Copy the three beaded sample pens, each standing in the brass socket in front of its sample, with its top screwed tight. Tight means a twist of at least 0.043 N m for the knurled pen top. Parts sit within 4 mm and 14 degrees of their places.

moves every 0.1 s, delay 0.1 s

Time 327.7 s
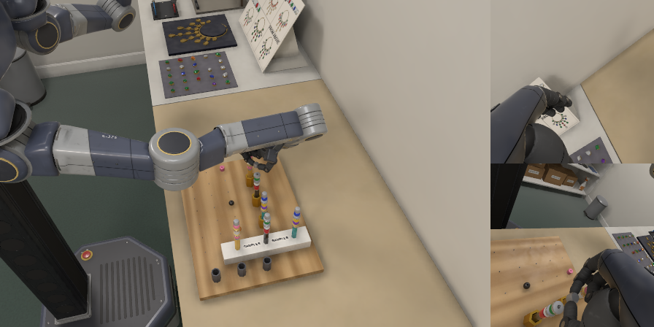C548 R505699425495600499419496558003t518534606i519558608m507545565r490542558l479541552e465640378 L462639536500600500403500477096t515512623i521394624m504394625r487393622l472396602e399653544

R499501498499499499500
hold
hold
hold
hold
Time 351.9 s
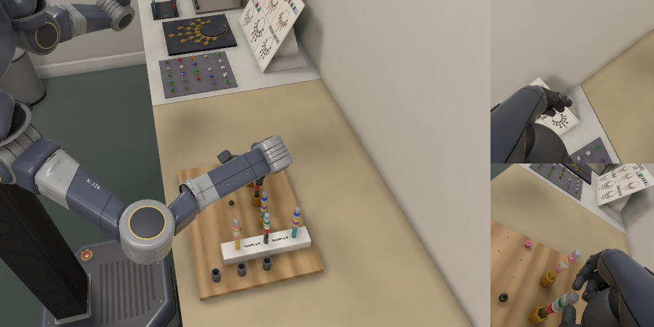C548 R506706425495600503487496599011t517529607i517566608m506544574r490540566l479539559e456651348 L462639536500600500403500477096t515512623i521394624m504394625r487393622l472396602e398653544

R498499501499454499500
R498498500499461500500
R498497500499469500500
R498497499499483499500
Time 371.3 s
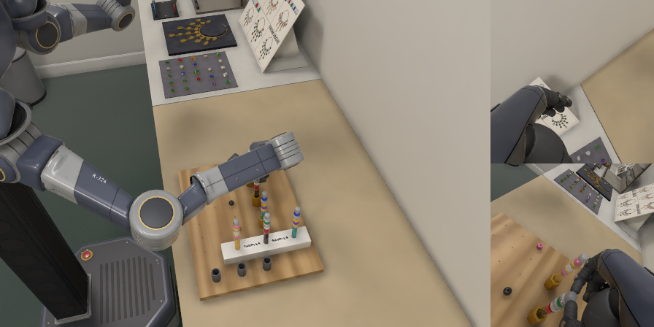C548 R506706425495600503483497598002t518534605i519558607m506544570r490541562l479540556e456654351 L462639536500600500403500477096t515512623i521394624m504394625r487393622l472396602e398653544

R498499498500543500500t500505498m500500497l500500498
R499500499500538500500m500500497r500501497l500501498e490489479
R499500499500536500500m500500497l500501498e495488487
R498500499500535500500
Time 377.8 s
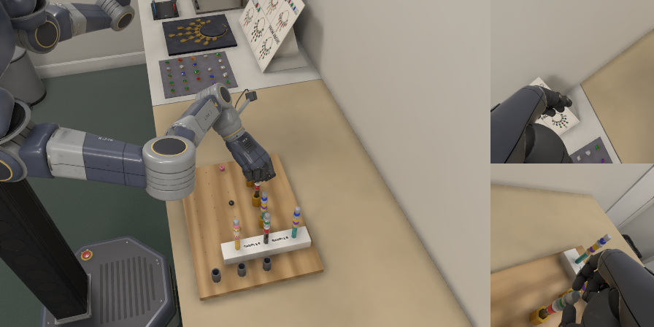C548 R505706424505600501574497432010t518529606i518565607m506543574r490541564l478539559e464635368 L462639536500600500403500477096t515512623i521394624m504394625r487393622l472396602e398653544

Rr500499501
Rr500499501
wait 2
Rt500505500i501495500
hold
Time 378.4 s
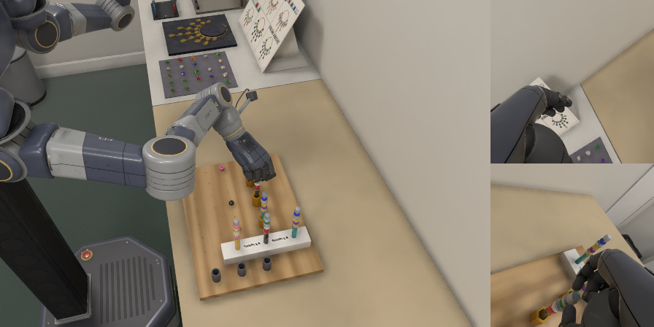C548 R506706424505600501573498432010t518529606i518565607m506543574r490540566l478539559e464635368 L462639536500600500403500477096t515512623i521394624m504394625r487393622l472396602e398653544

hold
Ri500495500
Rt500496500i500495500
Rt500499499i500499499
R499500499t501505497i501496497m500500498r500501498l501501499
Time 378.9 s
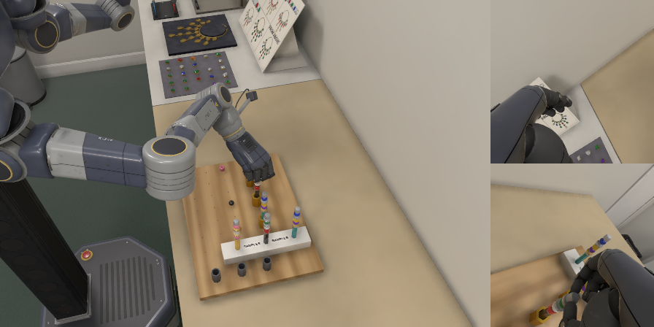C548 R506706424505600501573497432003t517533607i518559608m506543574r490540566l478539559e464635368 L462639536500600500403500477096t515512623i521394624m504394625r487393622l472396602e398653544

Rt501512494i501493495m500500497r500500497l501501497
R499500499500505500500t501511495i502491495m500500497
R498499499500515500500t501512495i502489495m500500497r500500497e502502515
R498499499500521500500m500500497r500500497l500500498
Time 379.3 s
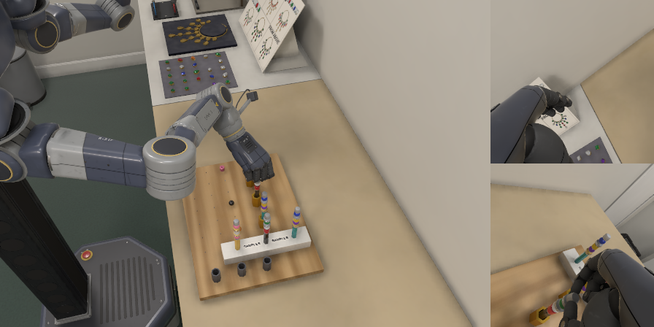C548 R506706424505600501571498430002t518534605i518558607m506543571r490540564l479539557e465635369 L462639536500600500403500477096t515512623i521394624m504394625r487393622l472396602e398653544

R498499499500522500500t501508497i501492497m500500497l500500498
R498500499500517500500t502504498i501495498m500500497r500500497l500501498
R498500499500508500500t502506497i501494496m500500497l501501498
Rt503507497i502493496m500500497r500501497l500501498
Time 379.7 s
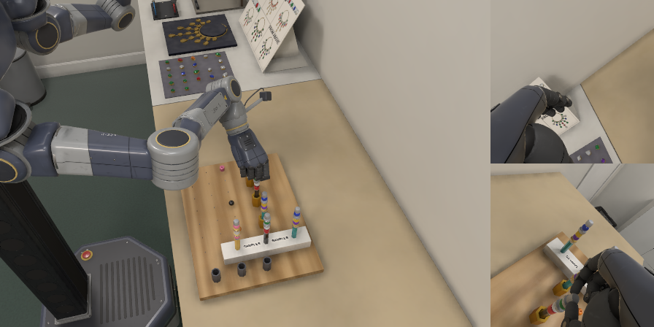C548 R505706424505600500547497412002t516534606i518558608m506544568r490540561l479540554e465637376 L462639536500600500403500477096t515512623i521394624m504394625r487393622l472396602e399653544

Rt503509496i502491495m500500497l500501498
Rt503510495i502490494r500501498
Rt502508496i501491495m500501498r500501498l500501498
Rt502507497i501493496
R500501498t502508496i501491495m500501499r499501499
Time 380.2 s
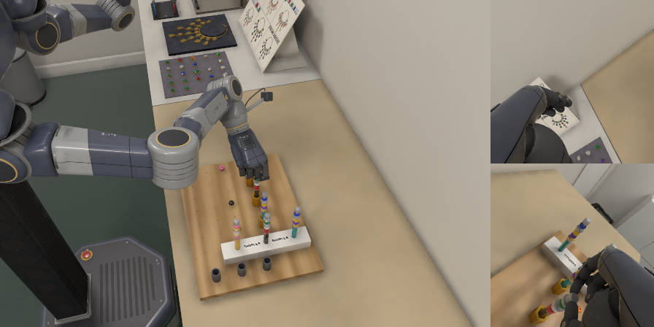C548 R505706424505600500546497411002t517534606i519558608m506544563r490542557l478542551e465638377 L462639536500600500403500477096t515512623i521394624m504394625r487393622l472396602e399653544

R501501498t502510495i501490494r499501499
Rt503511495i502489494
Ri502488493
Rr500501500
R499501499500502500500
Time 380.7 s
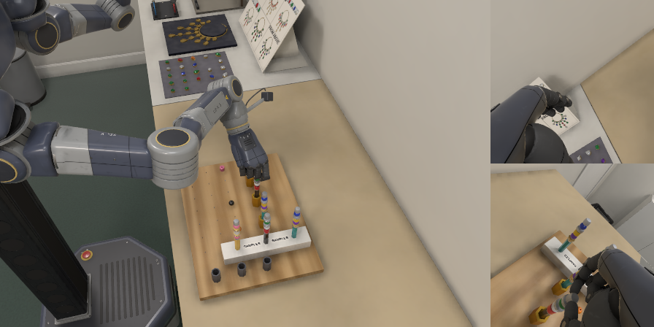C548 R505706424505600500546497411003t517534606i518558608m506545563r490542556l478542551e465638377 L461639536500600500403500477096t515512623i521394624m504394625r487393622l472396602e399653544

R499501499500508500500
R498501499500514500500
R498501499500517500500e499502514
R498501499500516500500
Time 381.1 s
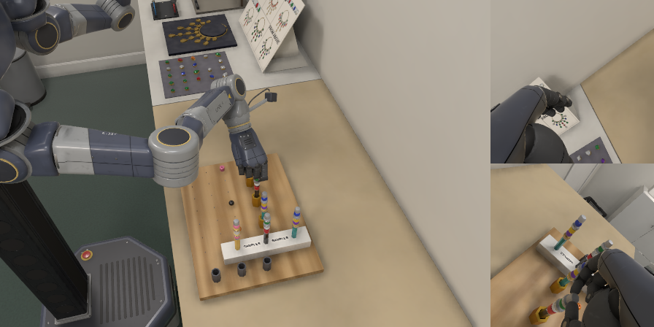C548 R505706424505600499536497407003t516534606i518558608m506545563r490543556l478542551e465639379 L462639536500600500403500477096t515512623i521394624m504394625r487393622l472396602e399653544

R498501499500510500500
hold
R499501498
hold
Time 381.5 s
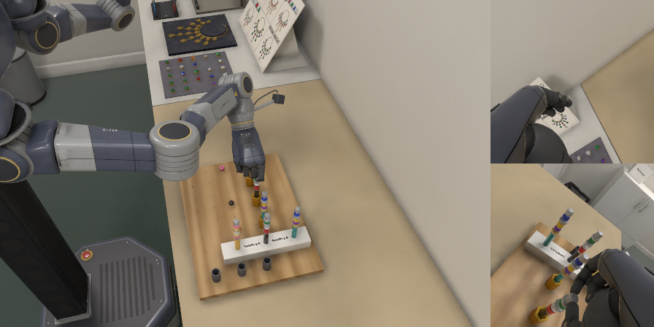C548 R505706424505600498522497402002t515534606i518558607m506545563r490543556l478542551e465639383 L462639536500600500403500477096t515512623i521394624m504394625r487393622l472396602e398653544

Rt504509496i502491495
Rt501503499i500497499
Rt500499500i500501500
Rt500497500i500502500
Rt500496501i500504500
Rt500495501i499505500
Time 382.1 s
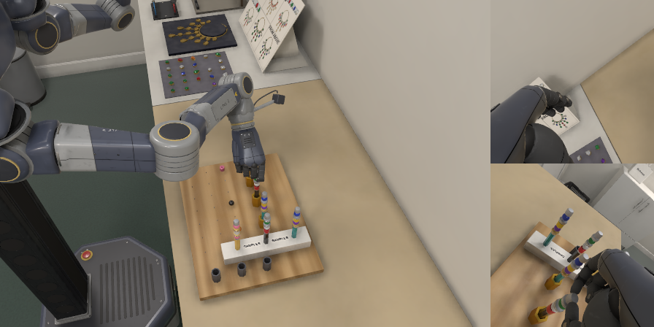C548 R505706424504600498522497402004t515533606i518559607m506545563r490543556l478542551e465639383 L462639536500600500403500477096t515512623i521394624m504394625r487393622l472396602e398653544

Rt500488500i498512500m500499505r500498503l500498504
Rt499489499i498515500m500498507r500499503l500499503
Rt499490500m500499509r500498507l501498506
Rt500495500m500500506r500500504l501499503
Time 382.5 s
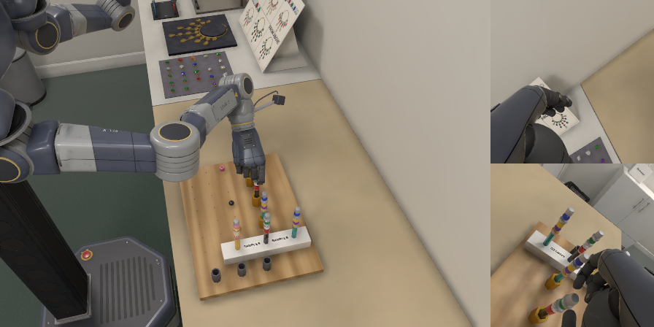C548 R505706424504600498522497402020t515522606i517571608m506544567r490542558l478540553e465639383 L462639536500600500403500477096t515512623i521394624m504394625r487393622l472396602e398653544

Rt501497500m500501504r500499503l500500502
Rm500500502r500500502l500500502
R499499499r500500502
R499495499m500500501r500500502
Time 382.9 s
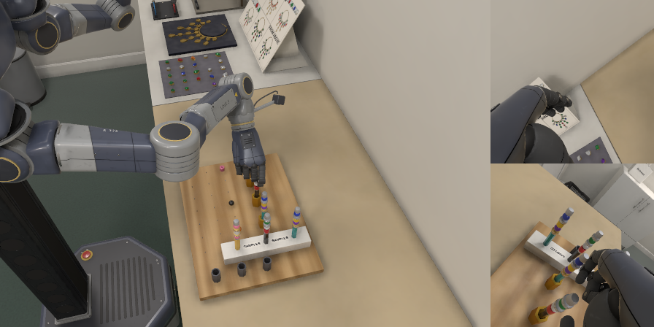C548 R505706424504600498522497402028t516517607i516577608m506543573r490541563l478540557e465639383 L462639536500600500403500477096t515512623i521394624m504394625r487393622l472396602e398653544

R497489498500499500500r500500502l500500502
R488484494500495500500
R478481490500489500500r500499501e501481476
R466479485500483500500l501500501e499463470 Le500500500
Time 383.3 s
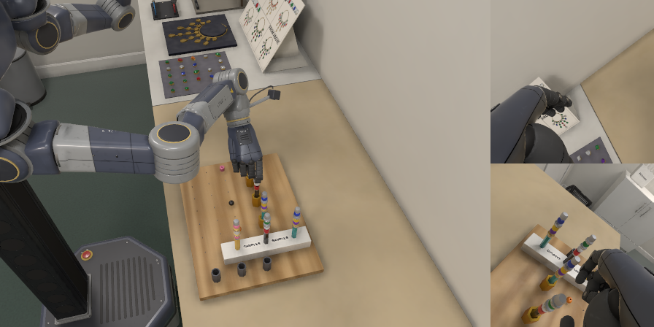C548 R501701423505600499527497404028t516517607i516577608m506544574r490541566l478539559e465637380 L462639536500600500403500477096t515512623i521394624m504394625r487393622l472396602e398653544

R457478481500479500500e495449468
R450478478500477501500e490453466
R446477477500475501500e487466464
R449479479500475501500e486476466
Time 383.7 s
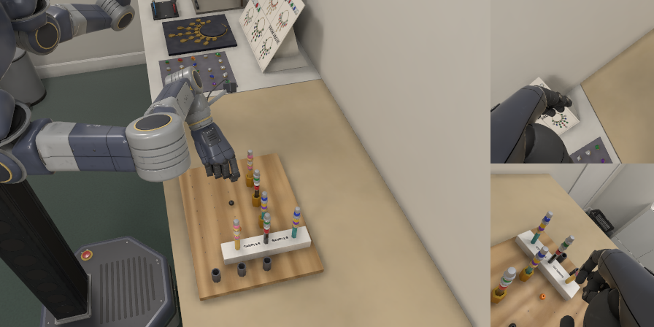C548 R482691414506600500557497418028t516517607i516577608m506544574r490540566l479539560e463618365 L461639536500600500403500477096t515512623i521394624m504394625r487393622l472396602e398653544

R456482482500478501500e486481471
R468487486500484501500e488487479
R480491492500490501500
R490495497500495500500
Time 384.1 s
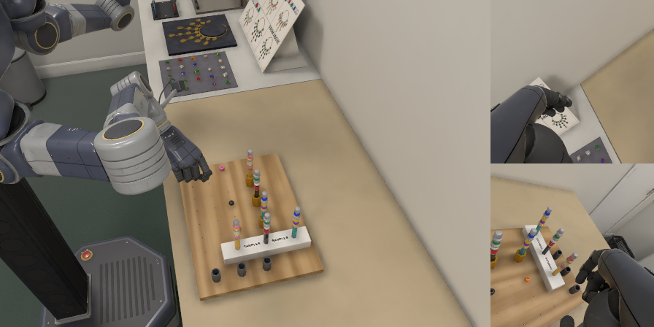C548 R465684407505600502579497438028t516517607i516577608m506544574r490540566l479539560e457609352 L461639536500600500403500477096t515512623i521394624m504394625r487393622l472396602e398653544

hold
hold
R499500499
hold
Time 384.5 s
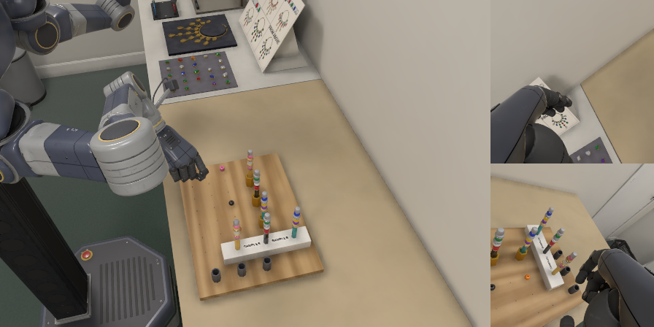C548 R464683406505600502580497440028t516517607i516577608m506544574r490540566l479539560e456608351 L462639536500600500403500477096t515512623i521394624m504394625r487393622l472396602e398653544

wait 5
R498499499
hold
hold
hold
